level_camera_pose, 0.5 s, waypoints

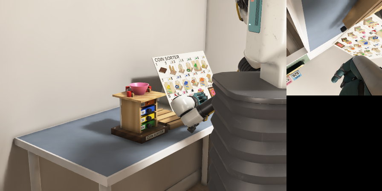R 310 402 1484, 94 -12 31, -25 34 91, 17, tips 15 24 125, 15 70 125, 7 44 74, -10 41 66, -21 39 59. Base. Camera 516, 0 24 97, 100 1 0
R578600621594488531475534591017t500500500i500500500m500500500r500500500l500500500 B500500500

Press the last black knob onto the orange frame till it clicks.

R577604629593534513484505599017r500500499
